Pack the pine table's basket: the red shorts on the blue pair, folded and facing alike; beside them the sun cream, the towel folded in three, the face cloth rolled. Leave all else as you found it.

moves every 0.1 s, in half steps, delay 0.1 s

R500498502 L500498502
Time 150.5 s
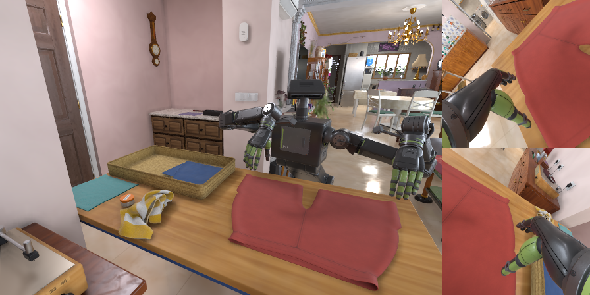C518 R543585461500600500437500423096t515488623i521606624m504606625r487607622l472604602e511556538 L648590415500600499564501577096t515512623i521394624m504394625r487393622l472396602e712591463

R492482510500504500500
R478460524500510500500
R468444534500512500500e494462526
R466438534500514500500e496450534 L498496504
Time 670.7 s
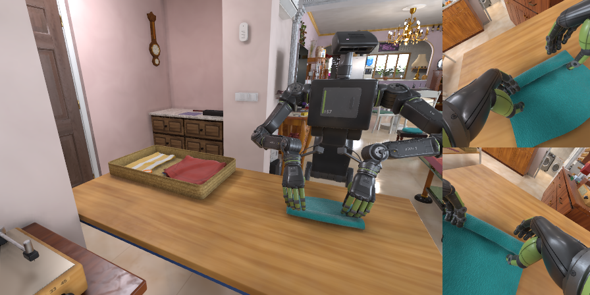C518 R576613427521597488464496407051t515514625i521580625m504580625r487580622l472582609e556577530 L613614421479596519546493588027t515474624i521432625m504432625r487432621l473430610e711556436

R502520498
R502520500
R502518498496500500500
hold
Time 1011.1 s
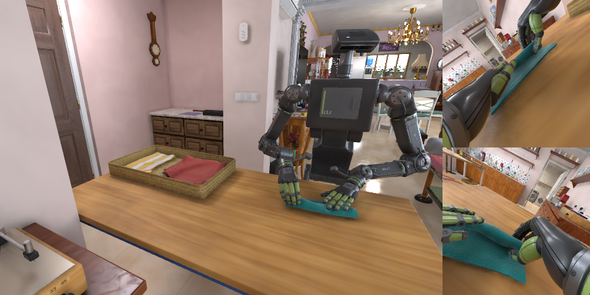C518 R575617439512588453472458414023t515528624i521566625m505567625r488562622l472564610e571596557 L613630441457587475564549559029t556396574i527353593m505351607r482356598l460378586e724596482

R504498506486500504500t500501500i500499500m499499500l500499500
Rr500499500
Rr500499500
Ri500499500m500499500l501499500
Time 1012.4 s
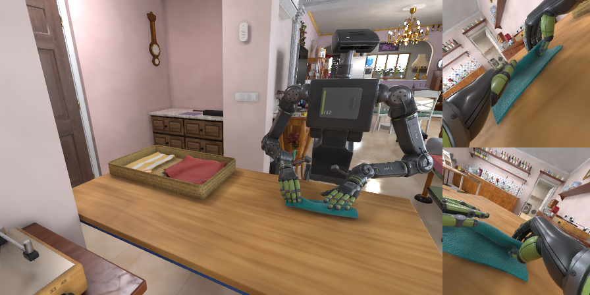C518 R576617439508581442474446420020t515530625i521564626m504564625r488559622l473561610e576597562 L612627437457587475564549560029t556396574i527353593m505351608r482356598l460378586e723596478

L496500480502500500500
L498508486
Rt500501500i500499500m500499500r500499500 L498516492
Rl500499500 L498522494
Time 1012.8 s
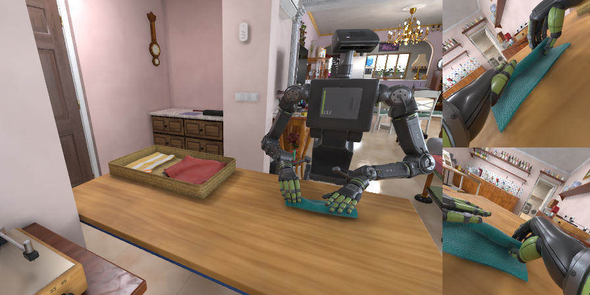C518 R576617439508581442474446420018t515530625i521563626m504564625r488558622l473560610e576597562 L611628432457587476564548560029t556396574i527353593m505351608r482356598l460378586e722595475

L498520498
Rt500501500i500499500m500499500r500499500 L502510506
L506500512
Rt500502500l500499500 L508496516
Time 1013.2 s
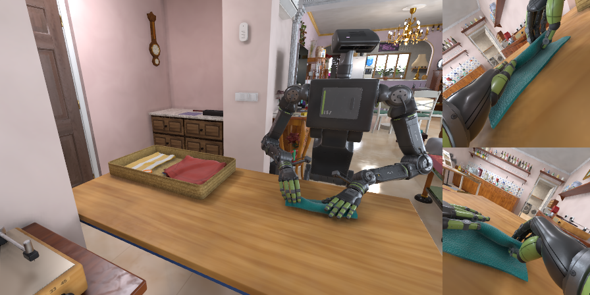C518 R576617439508581442474446420017t515531625i521563626m504563625r488558622l473559610e576597562 L610632432457587476564548560029t556396574i527353593m505351608r482356598l460378586e721596476

Ri500498500m500499500 L506496516
Rr500499500 L506496516
Rl500499500 L506498518
Rt500502500m500498500r500498500 L506496518
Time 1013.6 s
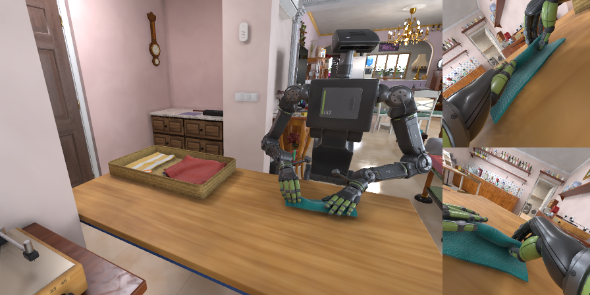C518 R576617439508581442474446420015t515532625i521562626m504562625r488557622l472558610e576597562 L612632435457587476564548560029t556396574i527353593m505351608r482356598l460378586e723596479

Ri500498500 L506496516
Rl500499500 L508496516e508498504
Rt500502499r500498499l500498500 L508496516
Rt500503499i500498499m500498499 L506496516
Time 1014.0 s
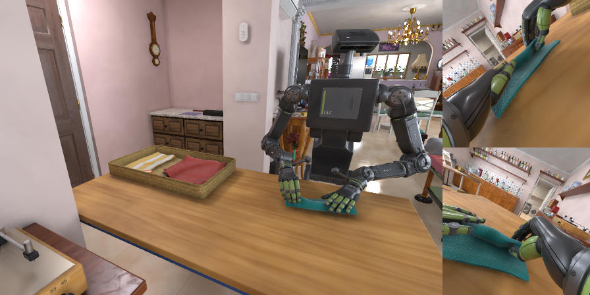C518 R576617439508581442474446420013t515533625i521561626m504561626r488555622l472557610e576597562 L613631439457587476564548560029t556396574i527353593m505351608r482356598l460378586e724596481

Ri500498499 L506498516
Rm500498500r500499500
hold
hold
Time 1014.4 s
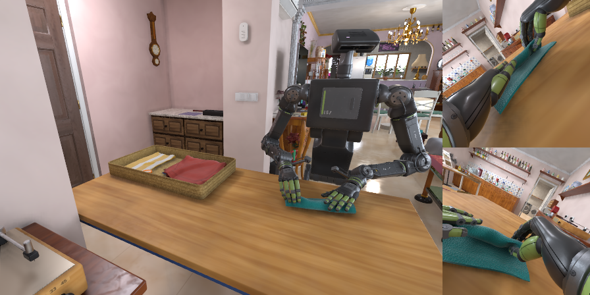C518 R576617439508581442474446420012t515533625i521560626m504560625r488554621l472556610e575597562 L615631441457587476564548560029t556396574i527353593m505351608r482356598l460378586e726596483

hold
hold
L500486502
L500474502
L500470500
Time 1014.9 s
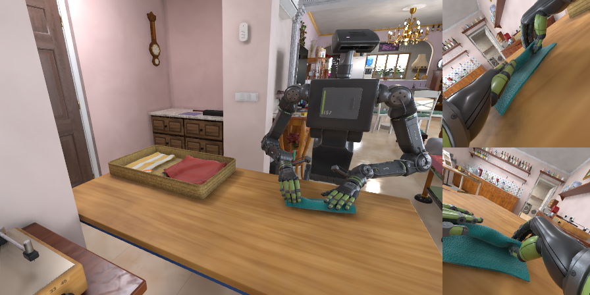C518 R576617439508581442474446420012t515533625i521560626m504559626r488554622l472556610e576597562 L614629442457587476564548560029t556396574i527353593m505351608r482356598l460378586e726596483

L500470500
L502472498502496498500
L502484498
hold
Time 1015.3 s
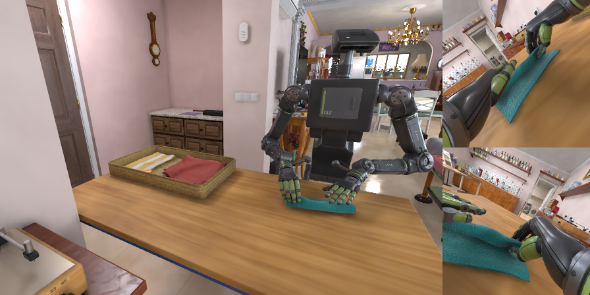C518 R576617439508581442474446420012t515533625i521560626m504559626r488554622l472556610e576597562 L615623441458588476563547561029t556396574i527353593m505351608r482356598l460378586e726596481

L500498500
hold
L500494500502498500500
L502478496506492500500
L502464490510488498500
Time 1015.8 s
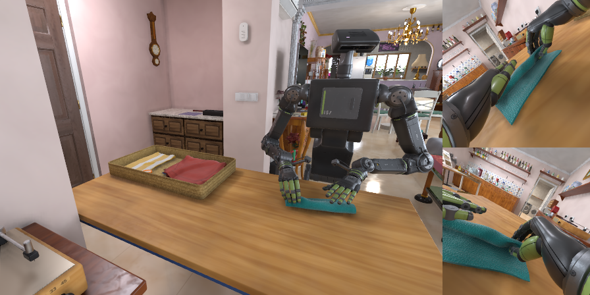C518 R576617439508581442474446420012t515533625i521560626m504559626r488554622l472556610e576597562 L615623441459588476562546563029t556396574i527353593m505351608r482356598l460378586e726596480

L502458490512488498500
L504460490512486498500
L504460490512486498500
L502460490514486498500
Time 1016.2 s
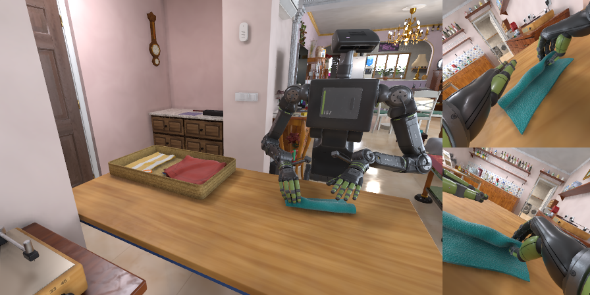C518 R576617439508581442474446420012t515533625i521560626m504559626r488554622l472556610e576597562 L615614439462590480556539573029t556396574i527353593m505351608r482356598l460378586e722596479

L504466490514486496500
L504470490514484496500r500500501
L502474492514482496500e464506488
L502472490514482496500r500499500e462504488
